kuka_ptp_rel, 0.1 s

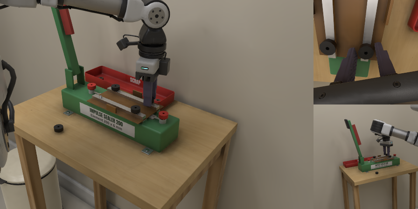R joints -51 109 97 106 73 78 -152, 728 -14 97, 0 0 -100, 98 18 0, 31. Torso joints 590. Base. Camera 76 -327 487, 79 36 -49, 43 -90 5

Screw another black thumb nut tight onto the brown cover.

PTP_REL {A1 0.00, A2 -0.02, A3 0.02, A4 -0.02, A5 0.03, A6 0.00, A7 0.13}
GRIP(0.4)
